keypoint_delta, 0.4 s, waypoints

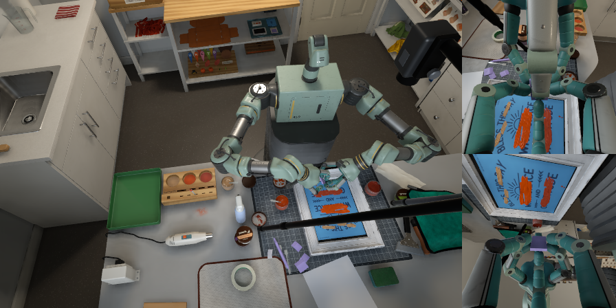R 300 1033 507, 63 76 15, 16 -32 94, 29, tips 0 -23 147, 20 11 147, -19 11 147. L 315 1051 510, -74 65 -17, -51 -39 77, 28, tips 0 24 132, 19 -12 133, -16 -10 132. Base. Camera 1280, -6 84 53, 100 7 0

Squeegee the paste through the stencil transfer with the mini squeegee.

R500500500503497508500503491t500505500i495497500m504498500 L500500500507506489492494511t500497498i496504497m502501499 B500500500
